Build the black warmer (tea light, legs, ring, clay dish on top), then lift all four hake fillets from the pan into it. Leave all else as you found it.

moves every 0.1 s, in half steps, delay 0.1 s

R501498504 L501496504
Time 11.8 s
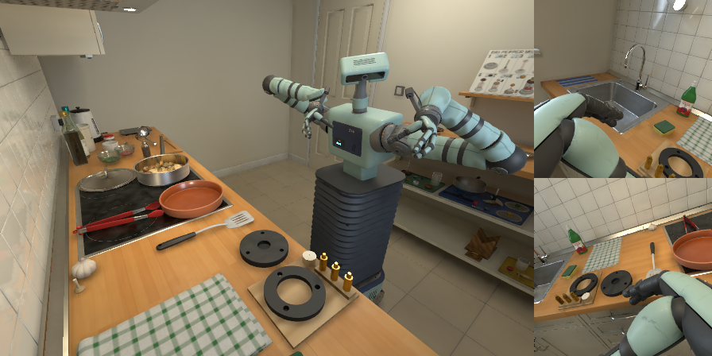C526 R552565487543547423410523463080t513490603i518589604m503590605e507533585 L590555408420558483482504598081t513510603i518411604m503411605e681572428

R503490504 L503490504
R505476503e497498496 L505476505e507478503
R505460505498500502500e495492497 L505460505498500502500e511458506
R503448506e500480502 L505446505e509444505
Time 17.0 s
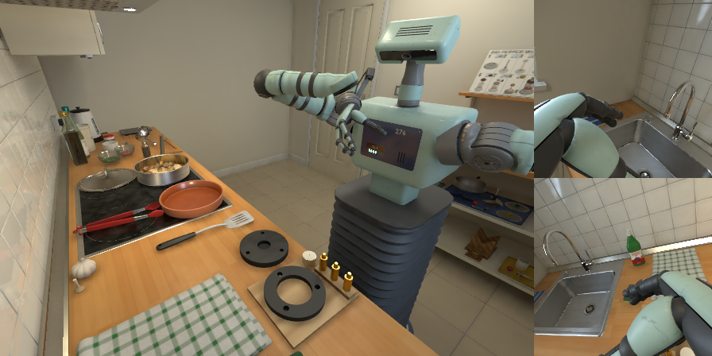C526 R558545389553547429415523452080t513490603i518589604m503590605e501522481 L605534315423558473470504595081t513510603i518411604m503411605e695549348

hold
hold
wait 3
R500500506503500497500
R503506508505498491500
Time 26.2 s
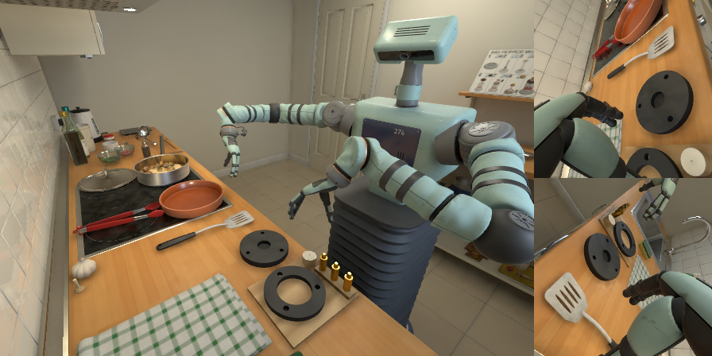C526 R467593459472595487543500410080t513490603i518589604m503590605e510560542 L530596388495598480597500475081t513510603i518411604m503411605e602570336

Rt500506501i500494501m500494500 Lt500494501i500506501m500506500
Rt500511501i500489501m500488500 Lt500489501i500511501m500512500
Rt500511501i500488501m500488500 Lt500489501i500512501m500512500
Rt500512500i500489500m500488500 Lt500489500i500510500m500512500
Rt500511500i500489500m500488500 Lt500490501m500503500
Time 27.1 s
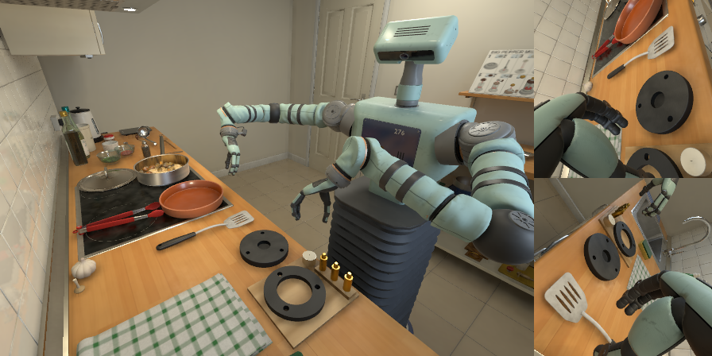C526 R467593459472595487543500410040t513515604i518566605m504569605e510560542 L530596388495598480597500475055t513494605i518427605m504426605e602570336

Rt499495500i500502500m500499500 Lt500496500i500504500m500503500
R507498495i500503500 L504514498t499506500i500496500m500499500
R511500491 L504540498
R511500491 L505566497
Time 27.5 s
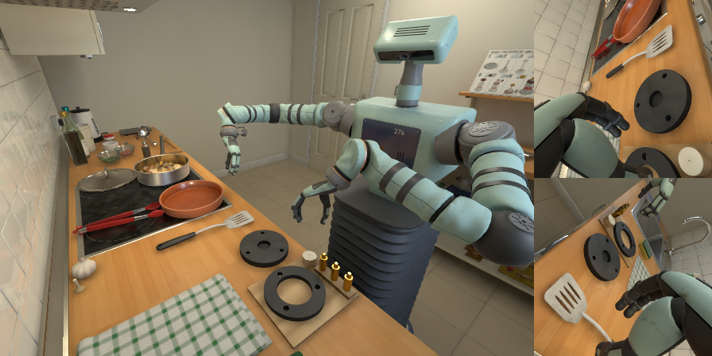C526 R468593458472595487543500410041t512513604i518567605m504567605e510560542 L530599388495598480597500475049t513491605i518430605m504429605e602571336

L505586497i500499500
L505590497
R503496500499502502500 L505584497
R503496500 L504568498
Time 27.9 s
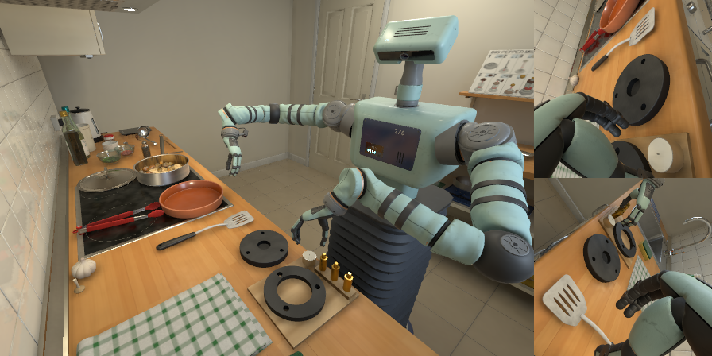C526 R468593457472595487543500410043t512511604i518568605m504567605e509560541 L530618387495598480597500475052t512493605i518428605m504428605e607583338

R503496500500500500500 L503550500
L503530500
L503510500
hold
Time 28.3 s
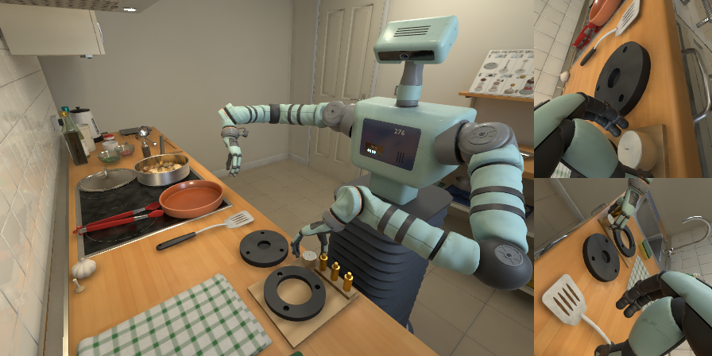C526 R468593457472595487543500410043t512511604i518568605m504567605e510560542 L530628387495598480597500475053t512493605i518428605m504428605e610590341

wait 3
R504496498
hold
hold
Lm500501500
Lt500495500i500506500m500506500
Lt500489500i500511500m500512500
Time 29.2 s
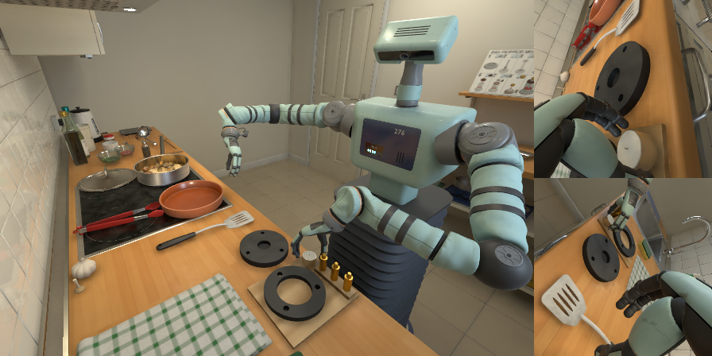C526 R468593457472595487543500410043t512511604i518568605m504567605e509560541 L530628387495598480597500475052t512493605i518428605m504428605e610590341

Lt500489500i500512500m500511500
Lt500498500i500501500m500501500
Lt501495499i500503499m500501499
Lt501490498i500505499m500503499
L502482501i500506499
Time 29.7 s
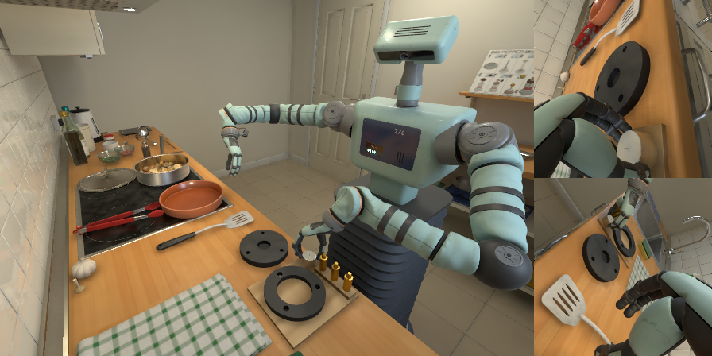C526 R468593457472595487543500410043t512511604i518568605m504567605e510560541 L530628387495598480597500475036t513485605i518437605m503437605e610590341

L497458503t500490498i500508499m500505499
L477452511
L445464526m500505499
R503498500 L422480538t501490498
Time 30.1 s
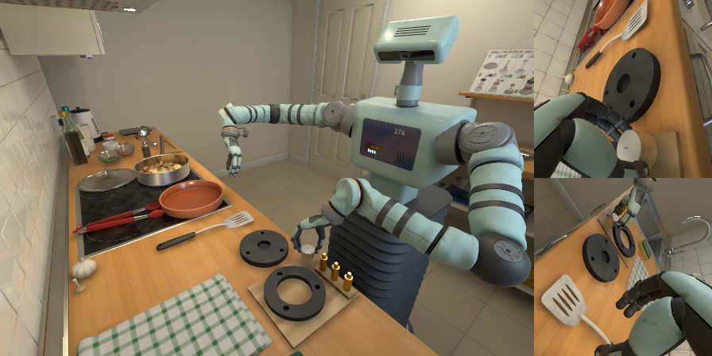C526 R468593457472595487543500410043t512511604i518568605m504567605e510560541 L528621388495598480597500475033t513483604i518438605m503438605e606587341

L414490544
L414496544
L415498542
L434506533
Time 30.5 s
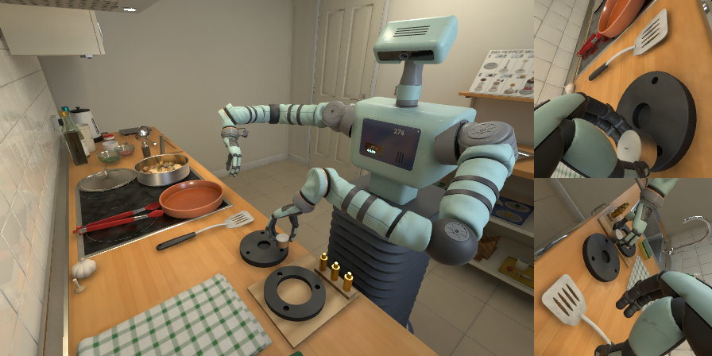C526 R468593457472595487543500410043t512511604i518568605m504567605e509560541 L509619397496598480597499475032t513484604i518439605m503439605e590584352

L460520521
L482520508
L496508502
hold
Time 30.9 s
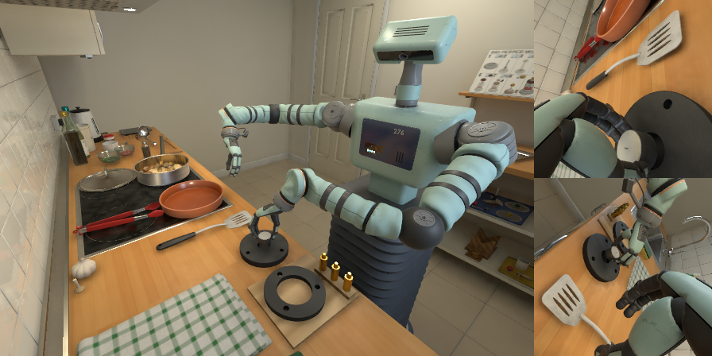C526 R468593457472595487543500410043t512511604i518568605m504567605e510560541 L499623402495598480597499475032t513484604i518439605m503439605e582584360

hold
hold
L503500500
L503504500
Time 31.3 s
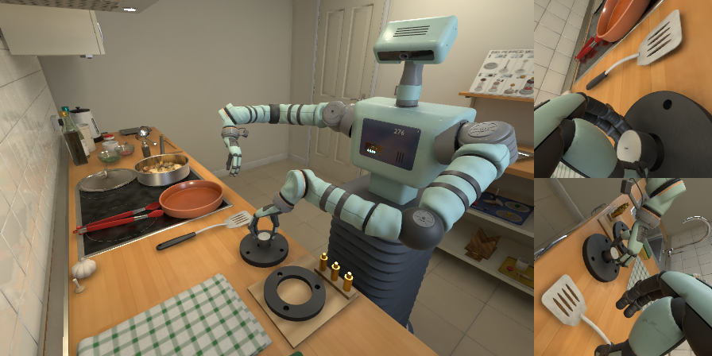C526 R468593457472595487543500410043t512511604i518568605m504567605e510560542 L498623402495598480597500475032t513484604i518439605m503439605e582585360

L503508500
L503508500
L503508500
L503506500
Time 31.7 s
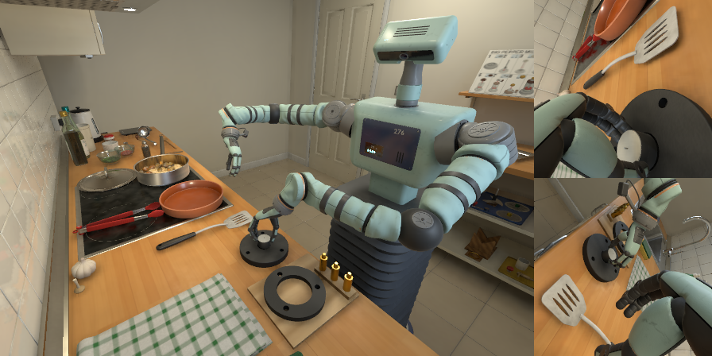C526 R468593457472595487543500410043t512511604i518568605m504567605e510560541 L498625402495598480597500475032t513484604i518439605m503439605e583586361

L503506500
L503508500
L503508500
L503506500
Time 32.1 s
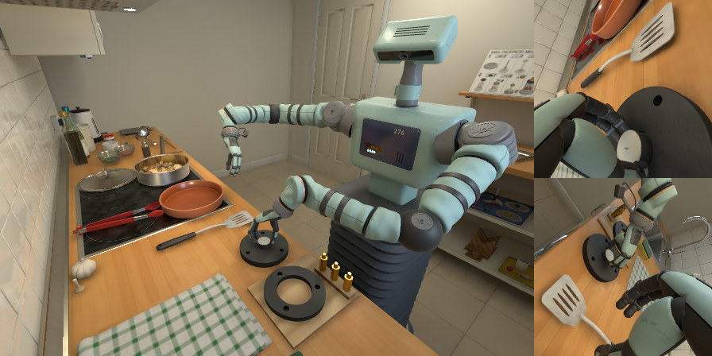C526 R468593457472595487543500410043t512511604i518568605m504567605e510560541 L498628402495598480597500475032t513484604i518439605m503439605e583587361

hold
hold
L503496500
hold
hold
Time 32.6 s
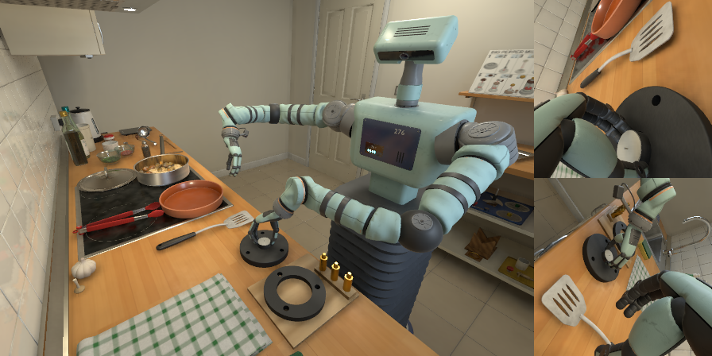C526 R468593457472595487543500410043t512511604i518568605m504567605e509560541 L498628403494598480597500475032t513484604i518439605m503439605e583587362

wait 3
Lt500495499i499503499m500502499
Lt500501500i500501500m500501500
Li500499500m500499500
Lt500501500i500498500m500498500
Lt500501500i500497500m500497500
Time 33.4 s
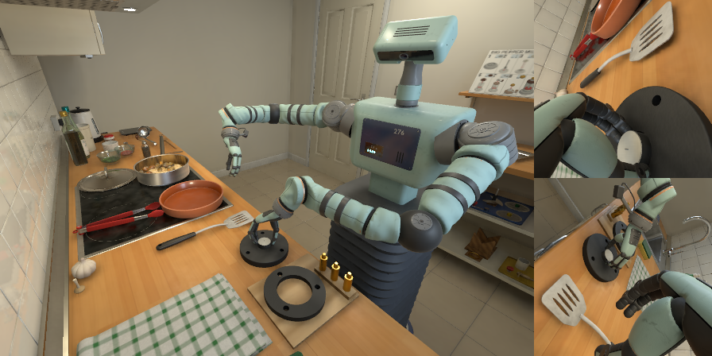C526 R468593457472595487543500410043t512511604i518568605m504567605e510560541 L498628403495598480597500475035t513486604i518438605m503438605e583587362

Lt500502500i500497500m500497500
Lt500502500i500497500m500497500
hold
Lm500498500
hold
L504484498
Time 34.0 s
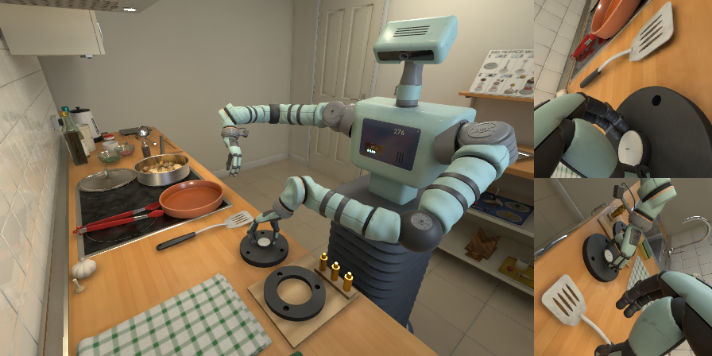C526 R468593457472595487543500410043t512511604i518568605m504567605e510560541 L498628403495598480597500475041t512488604i518434605m503434605e583587362

L504460498
L516442490503498500500
L540438476506494500500
L564450460510488498500
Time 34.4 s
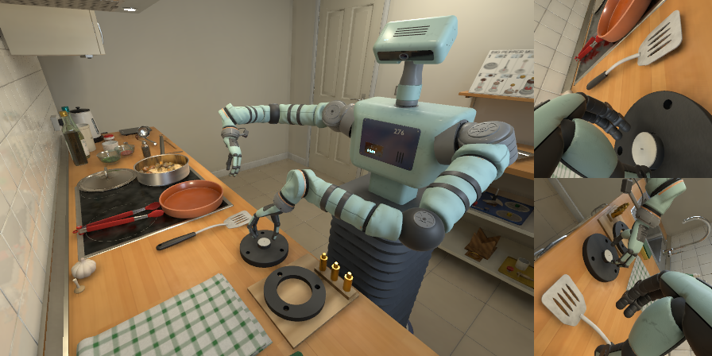C526 R468593457472595487543500410043t512511604i518568605m504567605e510560541 L499621402495598480597500476042t513488604i518434605m503433605e583584359

L582468449513484498500
L588480445513484498500
L590486443513484498500
L590486443514484496500
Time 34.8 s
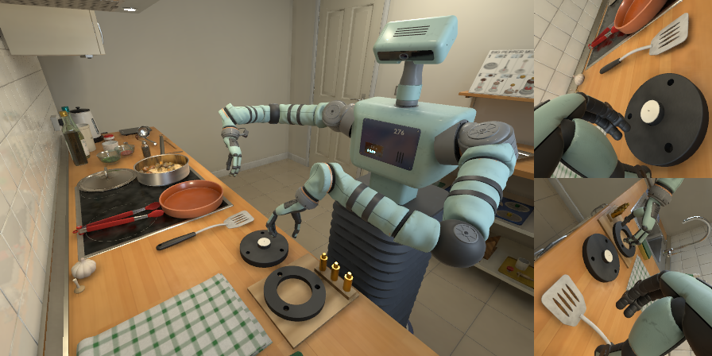C526 R468593457472595487543500410043t512511604i518568605m504567605e510560542 L515613392497599488599501486042t513488604i518434605m503433605e595584346

L588486445514484496500
L579488452511486496500
L563490462508488497500
L541494475505492497500
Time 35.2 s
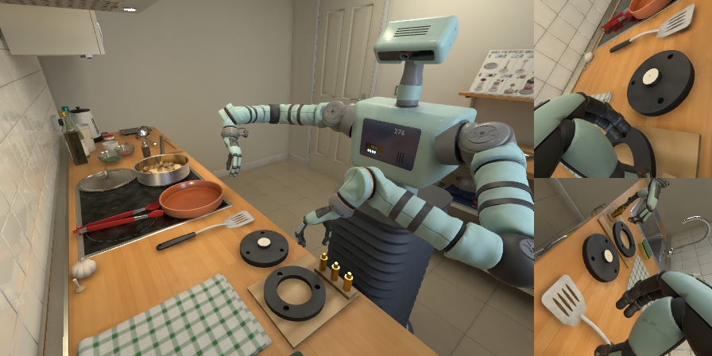C526 R468593457472595487543500410043t512511604i518568605m504567605e510560542 L533611381499600498600501497042t513488604i518434605m503433605e614583335

L519496490
hold
L503498500
hold
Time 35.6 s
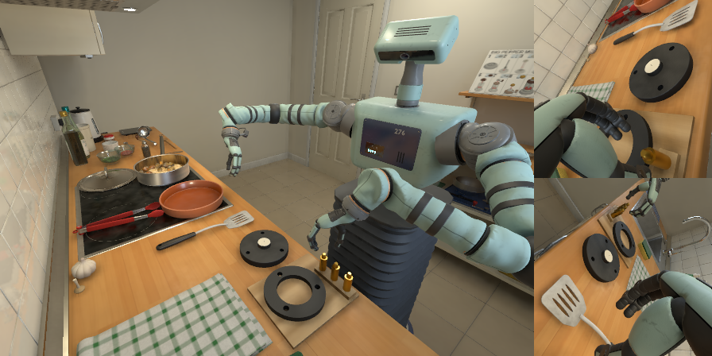C526 R468593457472595487543500410043t512511604i518568605m504567605e510560541 L538610378500600500600500501042t513488604i518434605m503433605e619582333

L503506500
L498522499
L497532500
L500532500
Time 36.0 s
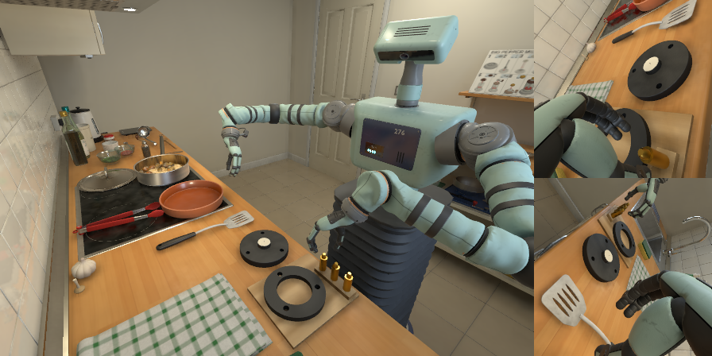C526 R468593457472595487543500410043t512511604i518568605m504567605e510560541 L538613377500600500600500501042t513488604i518434605m503433605e620584333

L502530501
L503530500
L503522500
hold
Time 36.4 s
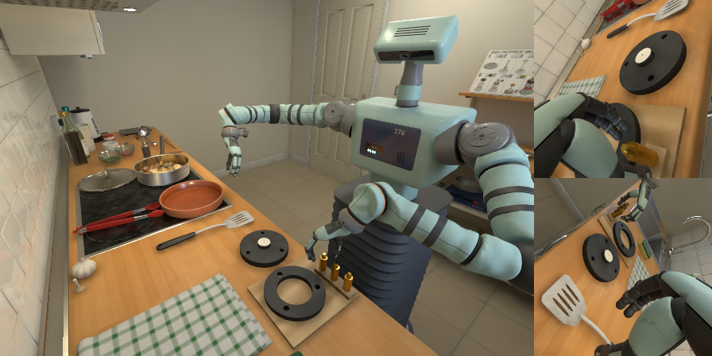C526 R468593457472595487543500410043t512511604i518568605m504567605e510560541 L538619378501600500600499500042t513488604i518434605m503433605e621588335

L503500500
hold
hold
Lt500494500i500506500m500506500
Lt500488500i500511500m500511500
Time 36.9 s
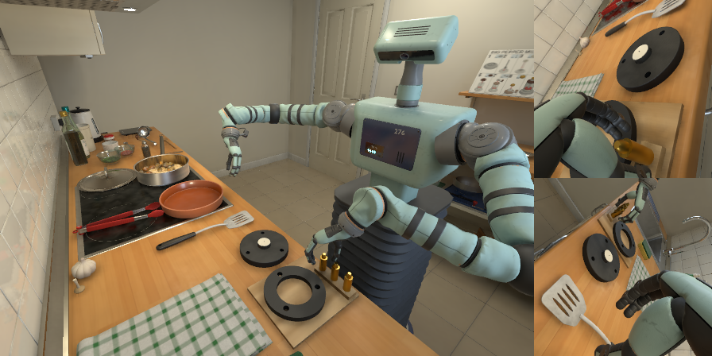C526 R468593457472595487543500410043t512511604i518568605m504567605e510560541 L538622378501600500600499501042t513488604i518434605m503433605e621589336

Lt500488500i500512500m500512500
Lt500489500i500512500m500512500
Lt500494500i500505500m500505500
Lt500498500i500505500m500505500
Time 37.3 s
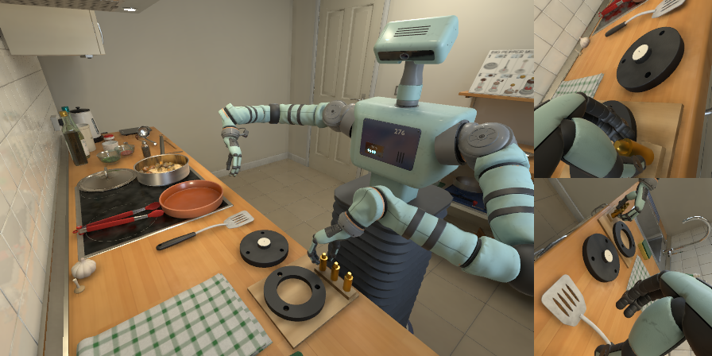C526 R468593457472595487543500410043t512511604i518568605m504567605e509560541 L538622378500600500600500501017t513476604i518446606m503446605e621589336

Lt500499499i500503499m500501499
Lt501495498i499505498m500502499
Lt501491497i499506498m501502499
hold
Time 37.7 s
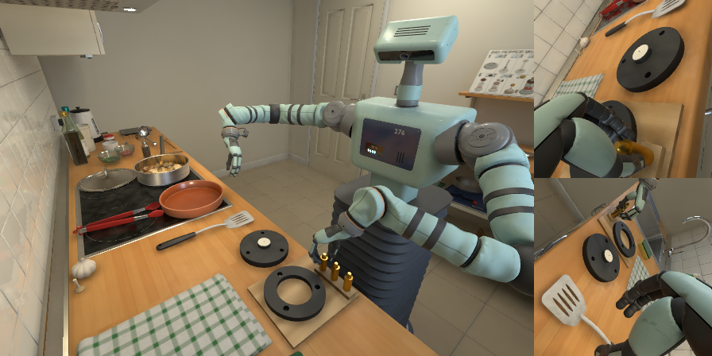C526 R468593457472595487543500410043t512511604i518568605m504567605e509560541 L538622378500600500600500501014t513475604i518450605m503448605e621589336

L503484500t501494499i500504499
L503464500t500495499m500503499
L496448505
L484440518t500494499
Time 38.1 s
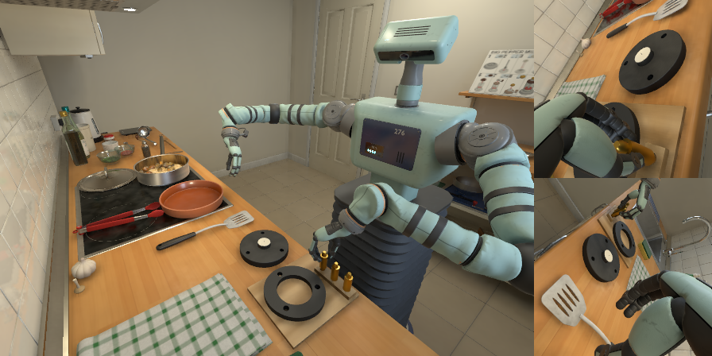C526 R468593457472595487543500410043t512511604i518568605m504567605e510560541 L538618377500600500600500501013t513474604i518449605m504448605e621587335

L466450536t501493498i499505498
L445472553t501492498
L433490564t501491497i500505498
L432496568m500503499
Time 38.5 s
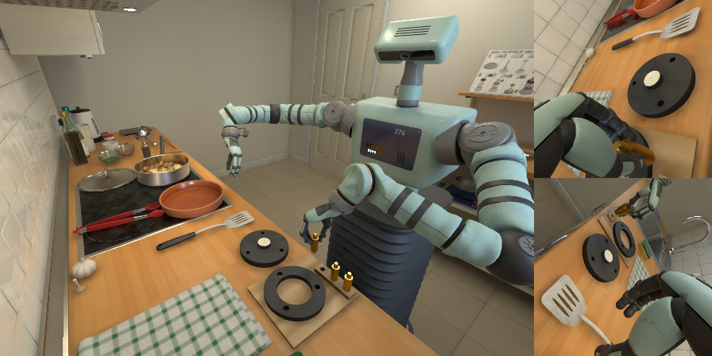C526 R468593457472595487543500410043t512511604i518568605m504567605e509560541 L530609385501600500600499501013t513474604i517450605m503449605e608582337

L432496568
L432496568t500492498
L432496568
L434498570
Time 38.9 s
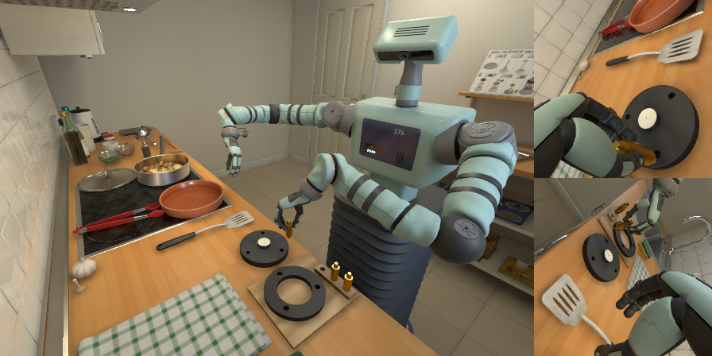C526 R468593457472595487543500410043t512511604i518568605m504567605e510560542 L514609400501600500600499501012t513474604i518450605m503448606e590581349

L436504564
L441512558
L457522542
L480534523
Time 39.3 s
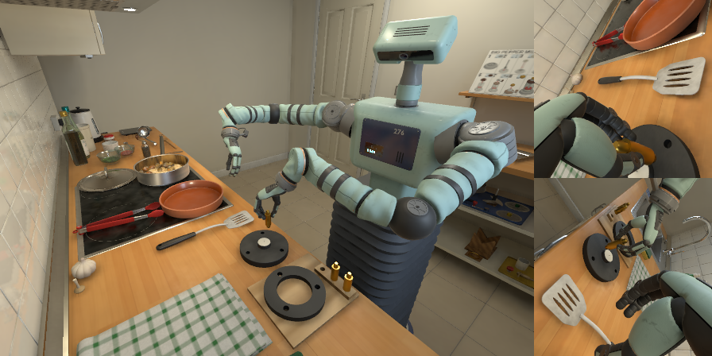C526 R468593457472595487543500410043t512511604i518568605m504567605e510560541 L500611414502600500600498501012t513474604i518450605m503448606e577579364

L498530506
L503512500
hold
L503498500
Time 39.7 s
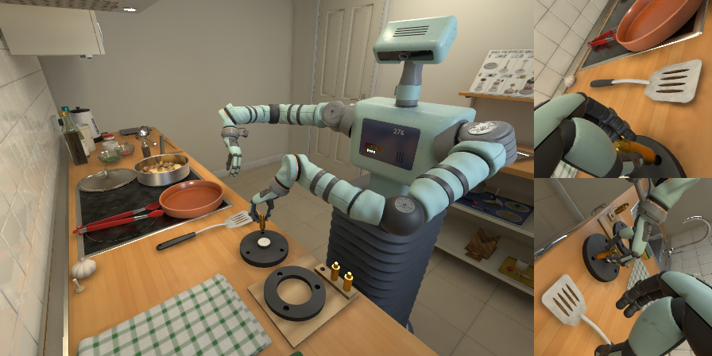C526 R468593457472595487543500410043t512511604i518568605m504567605e509560541 L497617417501600500600499501012t513474604i518450605m503448606e576582368

hold
L503498500
L503502500
L503506500
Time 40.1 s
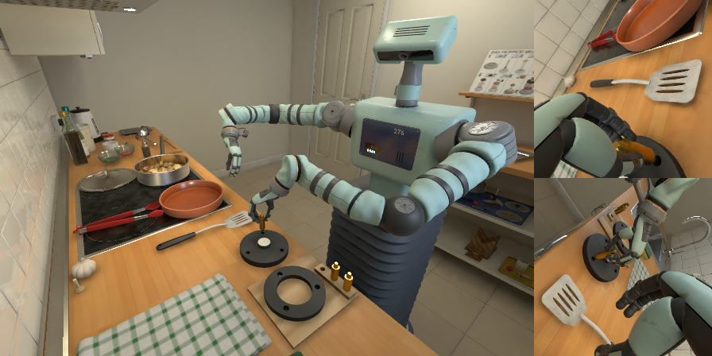C526 R468593457472595487543500410043t512511604i518568605m504567605e510560542 L496617417501600500600499501012t513474604i518450605m503448606e576582368

L504508501
L504508498
L504506498i499505499m500504498
L503506500
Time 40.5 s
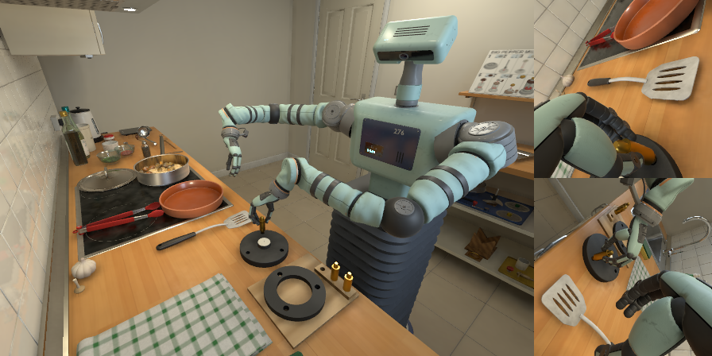C526 R468593457472595487543500410043t512511604i518568605m504567605e509560541 L496620417500600500600500501012t513474604i518450605m503448606e577583369

L503506500
L503506500
L503504500
hold
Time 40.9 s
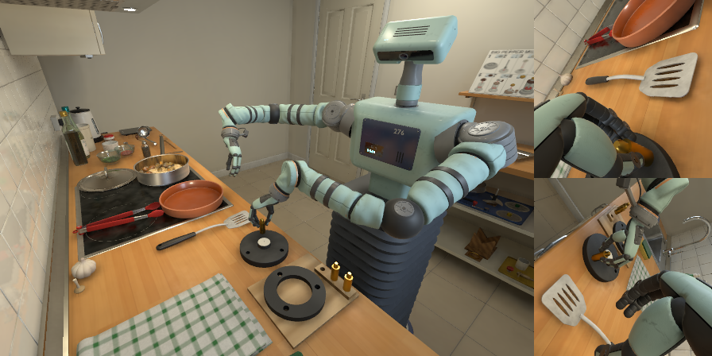C526 R468593457472595487543500410043t512511604i518568605m504567605e510560541 L496622417501600500600499501012t513474604i518450605m503449605e577584369

L504498498
hold
hold
L503498500t500495499i500503499m500502499
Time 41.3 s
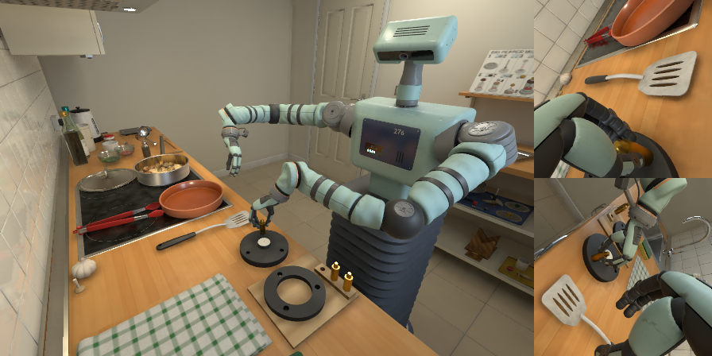C526 R468593457472595487543500410043t512511604i518568605m504567605e509560541 L497622417500600500600500501012t513474604i518450605m503449605e577584369

Lt500499500i500501500m500501500
Lt500501500i500499500m500499500
Lt500501500i500498500m500498500
Lt500502500i500497500m500497500
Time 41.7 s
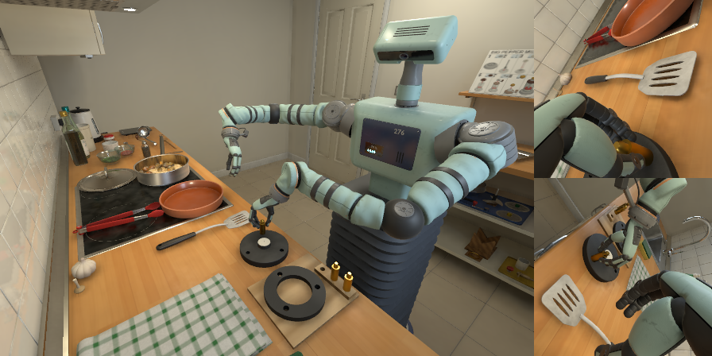C526 R468593457472595487543500410043t512511604i518568605m504567605e509560541 L497622417500600500600500501015t513476604i518449606m503448605e577584369

Lt500502500i500497500m500497500
Lt500507500i500491500m500492500
Lt500508500i500490500m500491500
Lt500506500m501493500
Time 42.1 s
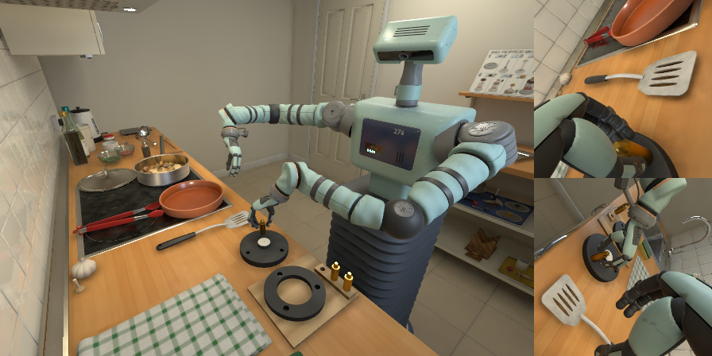C526 R468593457472595487543500410043t512511604i518568605m504567605e509560541 L496622417501600500600499501022t512479605i518445605m503444605e577584369

hold
hold
hold
L503488500
L503466500
